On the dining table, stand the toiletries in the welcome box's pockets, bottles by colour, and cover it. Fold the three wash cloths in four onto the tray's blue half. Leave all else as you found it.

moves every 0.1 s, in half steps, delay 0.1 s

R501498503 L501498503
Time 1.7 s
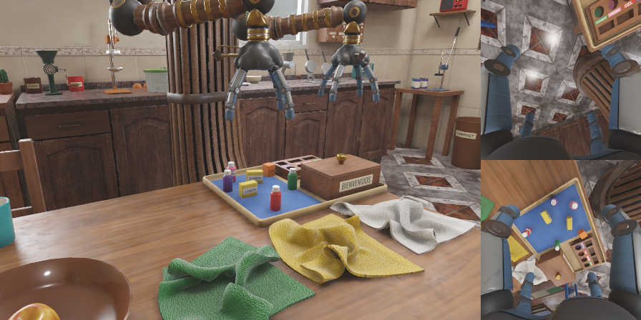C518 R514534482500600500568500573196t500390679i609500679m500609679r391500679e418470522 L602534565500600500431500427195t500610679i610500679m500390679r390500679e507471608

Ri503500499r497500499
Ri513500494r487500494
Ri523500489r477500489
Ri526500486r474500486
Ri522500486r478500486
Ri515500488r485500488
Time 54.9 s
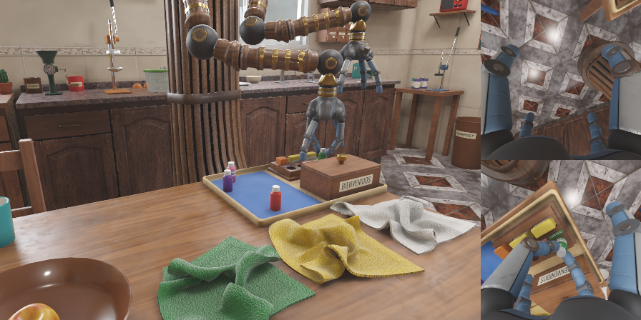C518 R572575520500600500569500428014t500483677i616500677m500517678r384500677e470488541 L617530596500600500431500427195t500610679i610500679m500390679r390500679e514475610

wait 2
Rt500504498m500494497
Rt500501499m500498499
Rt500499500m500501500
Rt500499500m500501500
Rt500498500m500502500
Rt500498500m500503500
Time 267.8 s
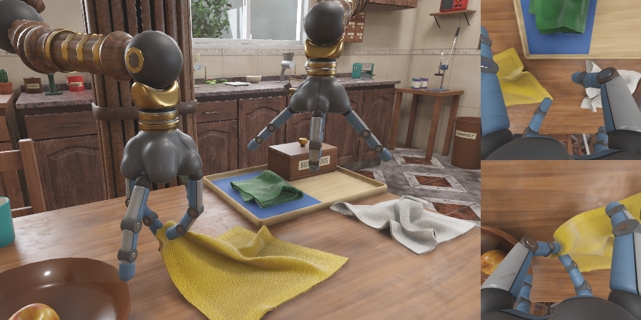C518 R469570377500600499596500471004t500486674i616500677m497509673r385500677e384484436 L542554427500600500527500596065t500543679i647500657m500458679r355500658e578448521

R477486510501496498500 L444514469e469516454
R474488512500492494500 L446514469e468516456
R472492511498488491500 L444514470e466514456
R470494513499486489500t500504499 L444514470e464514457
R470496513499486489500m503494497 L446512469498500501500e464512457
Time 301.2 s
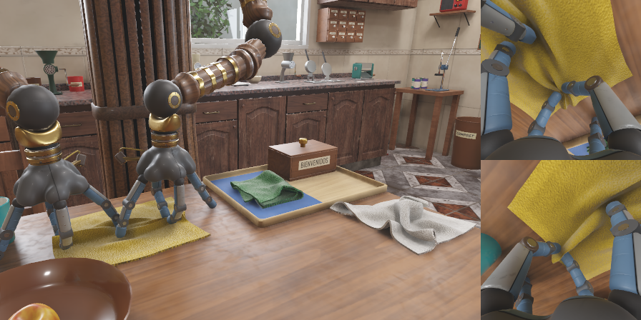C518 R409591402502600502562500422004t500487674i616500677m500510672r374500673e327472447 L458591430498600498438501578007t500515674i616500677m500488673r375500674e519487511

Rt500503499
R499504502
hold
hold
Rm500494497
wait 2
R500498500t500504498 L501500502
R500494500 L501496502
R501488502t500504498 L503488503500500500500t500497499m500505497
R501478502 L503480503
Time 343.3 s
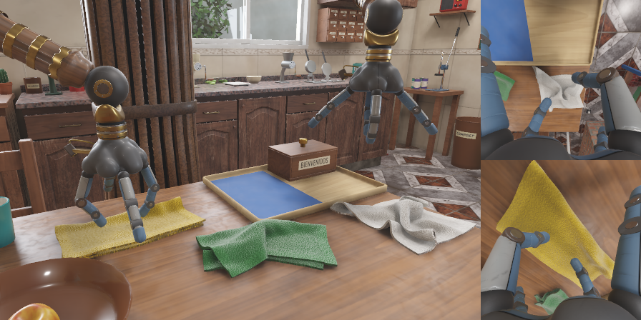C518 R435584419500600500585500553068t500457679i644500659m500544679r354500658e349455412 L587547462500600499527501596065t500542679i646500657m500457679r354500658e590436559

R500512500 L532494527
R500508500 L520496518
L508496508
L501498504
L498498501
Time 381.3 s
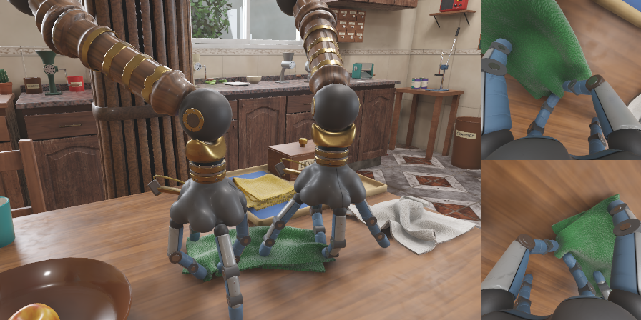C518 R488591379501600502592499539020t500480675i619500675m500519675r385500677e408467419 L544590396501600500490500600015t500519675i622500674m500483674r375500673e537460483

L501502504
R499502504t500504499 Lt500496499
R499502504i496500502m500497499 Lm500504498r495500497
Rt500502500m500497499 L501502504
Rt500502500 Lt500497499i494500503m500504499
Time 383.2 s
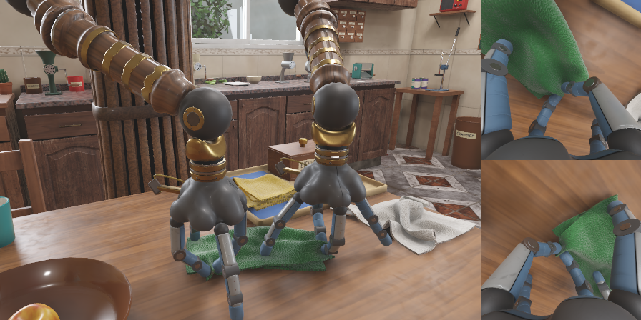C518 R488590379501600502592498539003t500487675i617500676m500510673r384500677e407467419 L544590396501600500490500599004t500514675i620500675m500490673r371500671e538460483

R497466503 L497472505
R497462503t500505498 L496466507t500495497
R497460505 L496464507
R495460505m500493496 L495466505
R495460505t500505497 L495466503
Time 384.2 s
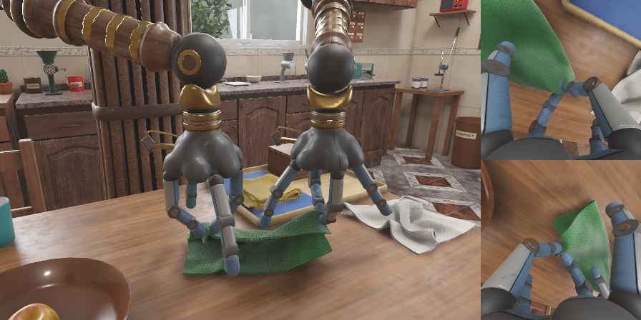C518 R487570381501600501592498539003t500488675i616500677m500510674r384500677e393464413 L542573398503600499490501599004t500514675i616500677m500490673r371500671e552456491

R486454505499498502500 L484462506501498502500
R482454506499498502500 L480464507501496502500
R480454505500498500500 L478464506
R478454506500498500500 L474462505500498500500
R474452505499496502500e475484485 L472460505500496500500
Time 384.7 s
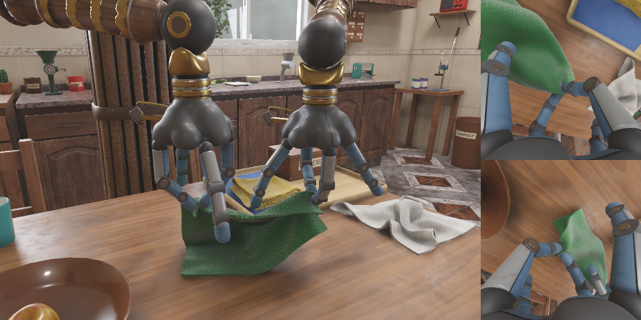C518 R483557382501600500591499541003t500488675i616500677m500510674r384500677e385462411 L537563399502600500487501599004t500514675i616500677m500490673r371500671e557454494

R470452502e473482485 L470462504e506486491
R470454502500498500500e472484488 L470462504502498501500
R470456504 L467464506502498501500
R468456504499498502500 L465466507499496502500
R468456504 L465466505
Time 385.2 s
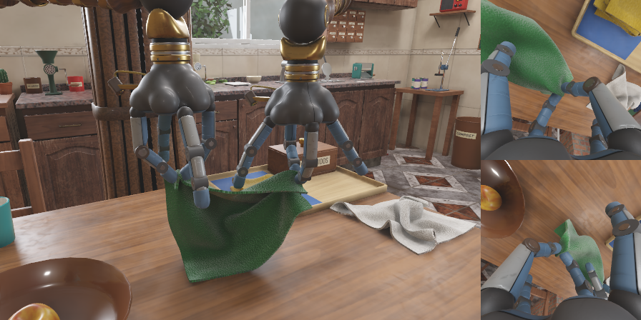C518 R475544382501600499590499543003t500488675i616500677m500510674r384500677e374459409 L528553400502600500484500599004t500514675i616500677m501490673r371500671e560451494

R470456504500498500500 L465466507502498501500
R470460502500496500500 L465468507502498501500
R468462502 L465468505500496500500
R467460499501498502500 L464468505
R467458499 L462468504
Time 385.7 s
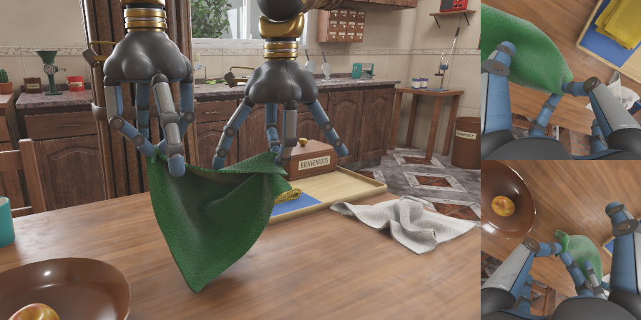C518 R466533383501600499589500545003t500488675i616500677m500510674r384500677e364456408 L519544401502600500481501598004t500514675i616500677m501490673r371500671e560451494

R465458499500498500500 L462468504500498500500e494490482
R463460498500498500500 L459468506e494490482
R461460498 L457468507501498502500e490492483
R461462498502498501500 L455472507501498502500
R461466498502496501500 L455474507500498500500
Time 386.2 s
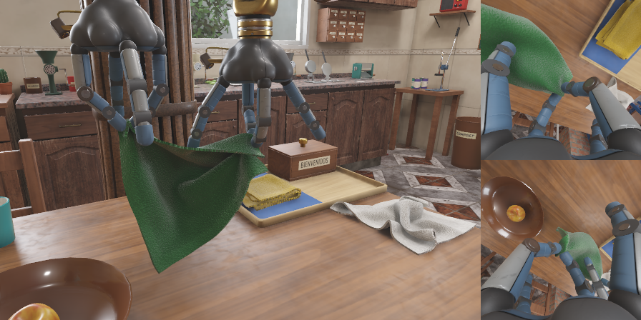C518 R456522381501600499589500546003t500488675i616500677m500510674r384500677e355452408 L507535402501600500479500598004t500514675i616500677m501490673r371500671e559449491

R461470498 L455478507
R461474498499498502500e472482497 L457480507500498500500
R465482501499498502500e473484499 L458486510
R467488501 L461490512500498500500
R468494502 L463496513
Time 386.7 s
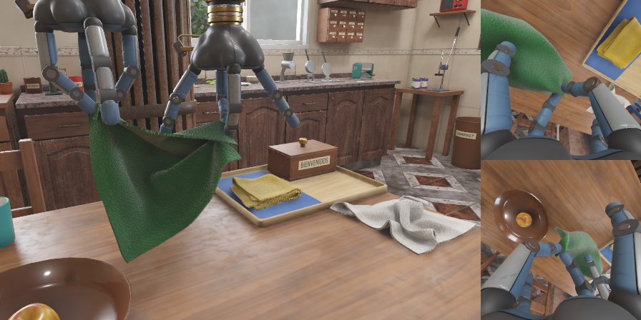C518 R445516380501600499587500549003t500488675i616500677m500510674r384500677e345448409 L495530403502600500477500597004t500514675i616500677m501490673r371500671e556449487

R470498504 L465500514
R474498505 L472500513e490502491
R478498504 L476502512e492500492
R484498504 L483502510
R491498504 L490500508
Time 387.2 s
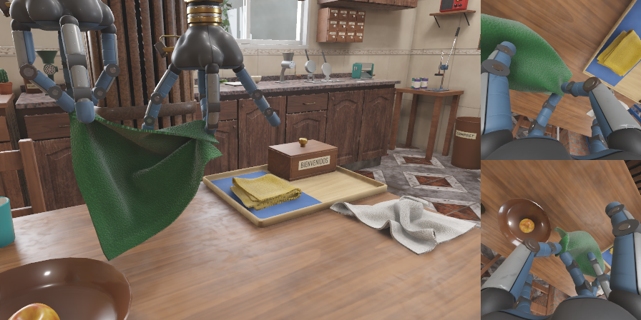C518 R437515381500600499587500549003t500488675i616500677m500510674r384500677e338448412 L486531406502600500477500597004t500514675i616500677m501490673r371500671e553450485

L497500505
L499500504
hold
hold
R499498504500498500500
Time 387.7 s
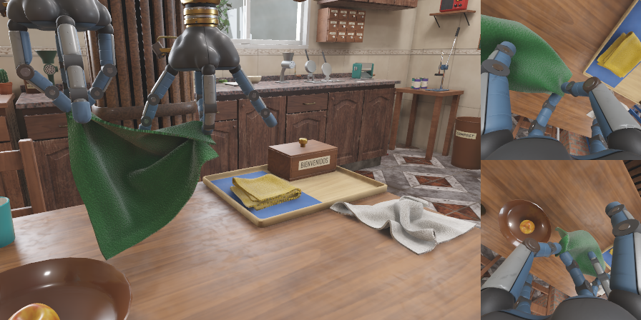C518 R437515381500600499587500549003t500488675i616500677m500510674r384500677e337448412 L485531406502600500477500597004t500514675i616500677m501490673r371500671e552451485

hold
hold
R501498502 L503500503
hold
hold
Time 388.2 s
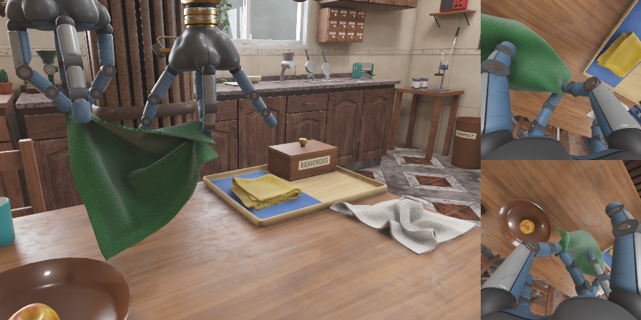C518 R436515381500600499587500549003t500488675i616500677m500510674r384500677e336448412 L486531406502600500477500597004t500514675i616500677m501490673r371500671e552451485

hold
hold
hold
hold
R498500506 L498500506
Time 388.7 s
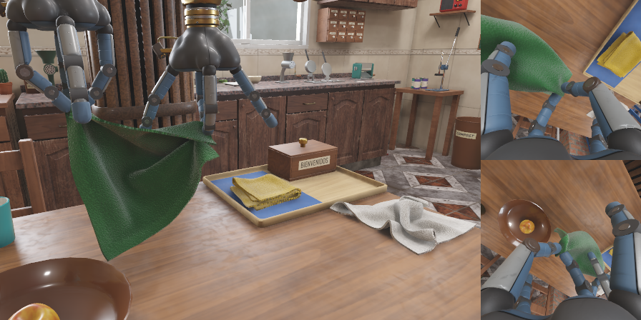C518 R436515381500600499587500549003t500488675i616500677m500510674r384500677e336447412 L486531406502600500477500597004t500514675i616500677m501490673r371500671e552451485

R495502509 L495502509499498502500
R492506514 L490506514
R489510518 L487508519500498500500
R484514521 L484512523500498500500
R480516522500502500500 L481514524499496502500
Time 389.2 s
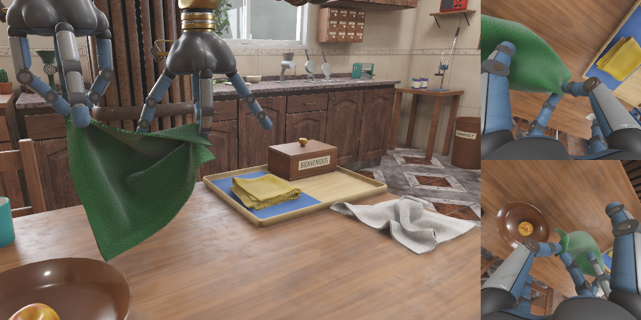C518 R434518383500600499587500549003t500488675i616500677m500510674r384500677e335449414 L483533409501600500476500597004t500514675i616500677m501490673r371500671e551453487

R481516526 L481514526
R481516526 L481516526499498502500e494512507
R481518526 L479516525499496502500e494510507
R479518525501500502500 L479516525
R478518527 L478518527500498500500
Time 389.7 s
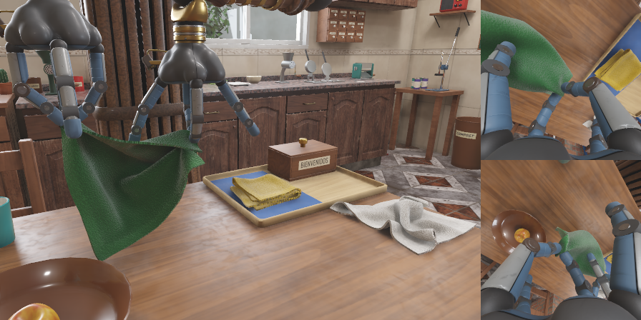C518 R428523390500600499587500549003t500488675i616500677m500510674r384500677e329451420 L477538415500600500472500596004t500514675i616500677m501490673r371500671e550457490

R479518525 L478518527500498500500
R476518527 L478518527
R476518529 L476518527500498500500
R476520529 L476520529
R476520529 L476520529500498500500e490514506
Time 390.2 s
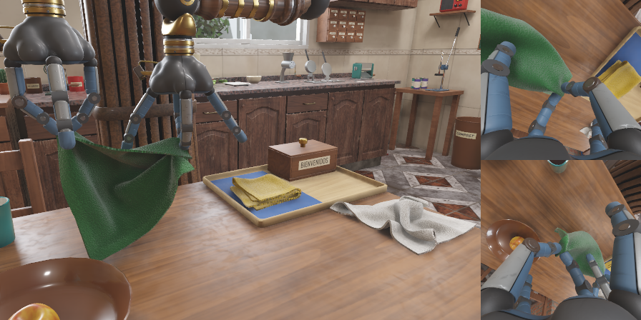C518 R422529396500600500587500549003t500488675i616500677m500510674r384500677e323453426 L471543422500600500471500596004t500514675i616500677m501490673r371500671e547462493

R476520529 L476520527e491512504
R476520527 L476522527500498500500e488514505
R476520527 L476522527500496500500e487516509
R476518529 L476520527e487514509
R478518529 L478518527e488514507
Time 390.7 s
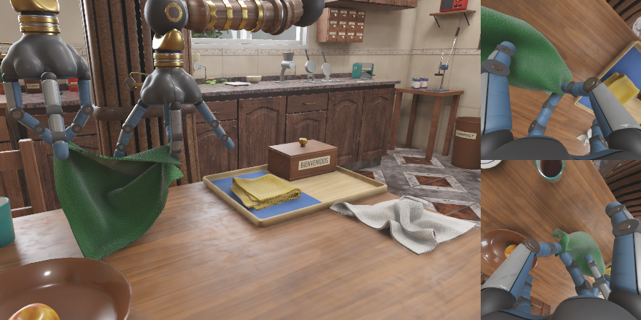C518 R415535403500600500587501549003t500488675i616500677m500510674r384500677e317454433 L464550429500600500468500595004t500514675i616500677m501490673r371500671e544466495

R480518528 L478518527499498502500e490514508
R478518527 L481518526
R481518526 L481518526500498500500
R482518528 L480518528500498500500
R482518528 L483518526500498500500
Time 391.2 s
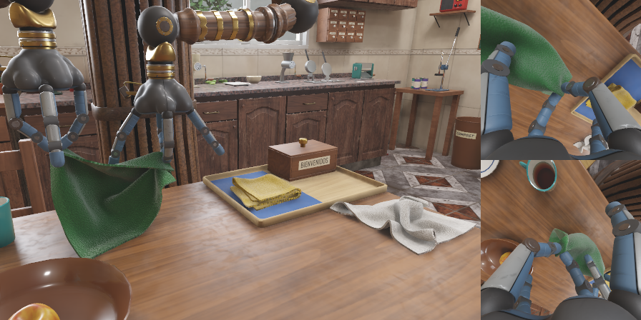C518 R409541410500600500587501549003t500488675i616500677m500510674r384500677e311454440 L458555436500600500467500594004t500514675i616500677m501490673r371500671e541470498

R482516528 L485518527500498500500
R484516529 L484518529500498500500
R483516531 L486516529
R485516531 L486516527500498500500
R488516530 L486518529500496500500e494508509
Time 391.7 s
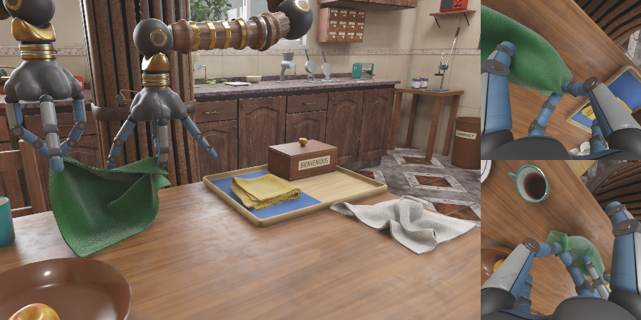C518 R404546418500600500587501549003t500488675i616500677m500510674r384500677e307454445 L453560443500600500465500594004t500514675i616500677m501490673r371500671e539474501

R488516528 L488518528
R489514526 L491514525
R490512522 L492510521
R493508517 L494506515500498500500
R497504512e496490491 L495506511
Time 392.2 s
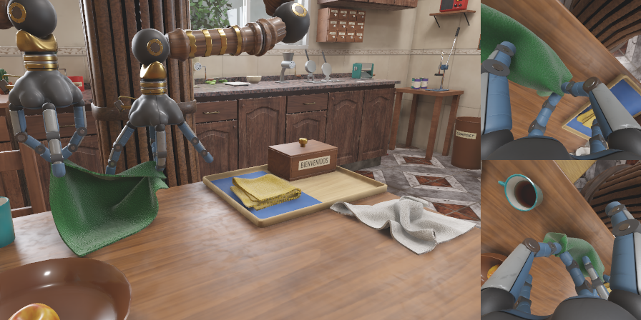C518 R401550424499600500587501549003t500488675i616500677m500510674r384500677e304453450 L450565449500600500463500593004t500514675i616500677m501490673r371500671e537476504

Re497488487 L498504508
hold
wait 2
R501498504
hold
hold
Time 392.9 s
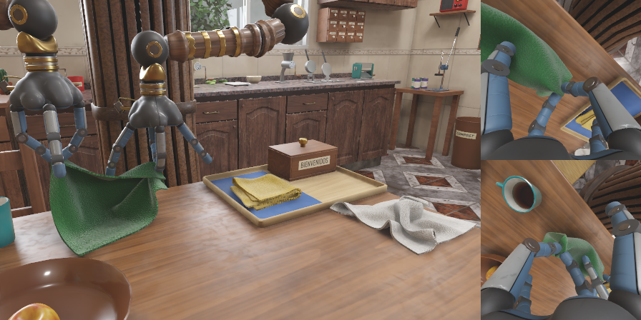C518 R401551425499600500587501549003t500488675i616500677m500510674r384500677e304452449 L450566450500600500463500593004t500514675i616500677m501490673r371500671e537477505

R503498505
hold
R501498502
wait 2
Lt500495498
Lt500500499i505500498m499499500r497500498
Lt500513502i517500491m499485504r490500493
Lt500524504i522500487m499473506r491500493
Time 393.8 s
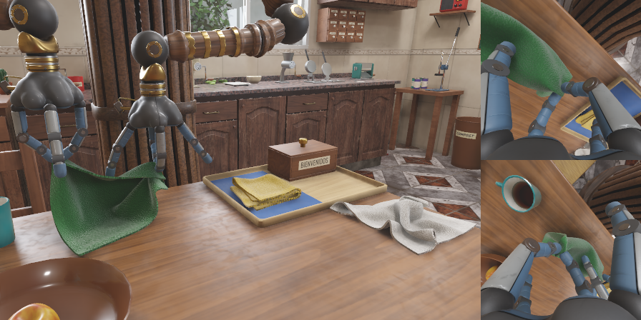C518 R401551425499600500587501549003t500488675i616500677m500510674r384500677e304452449 L450566450500600500463500593004t500514675i617500677m501490673r371500671e537477505

Lt500523504i518500488m499473506r486500488
Li513500490r488500490
Li510500492r488500490
Lm500497500
Lr497500497
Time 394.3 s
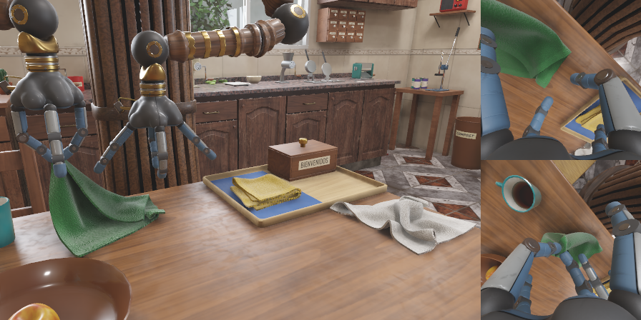C518 R401551425499600500587501549003t500488675i616500677m500510674r384500677e304452449 L450566450500600500463500593058t500539679i642500661m500461679r357500660e537477505

hold
hold
Lr498500498
hold
L503498505r496500496
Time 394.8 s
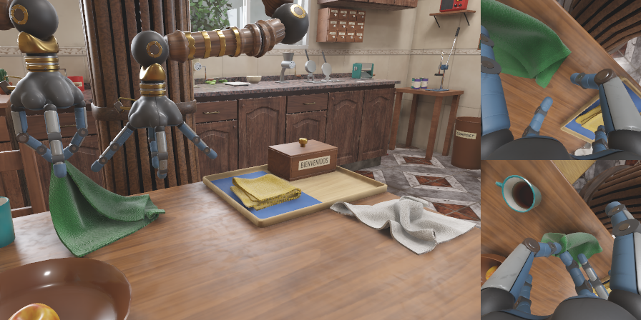C518 R401551425499600500587501549003t500488675i616500677m500510674r384500677e304452449 L450566450500600500463500593059t500540679i646500658m500460679r357500660e537477505

L503496505
L505496503
L505496503
L505496505
L506494508t500501500m500499500
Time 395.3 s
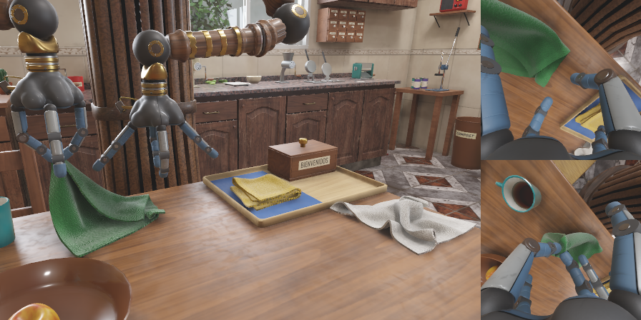C518 R401551425499600500587501549003t500488675i616500677m500510674r384500677e304452449 L451565450500600500463500593059t500540679i646500658m500460679r357500660e538477505

L511494507t500503500m500497500
L513494506500502500500
R501494502 L517490507500504500500
R504488501 L523486506500506500500
R509480498 L531484508498508499500
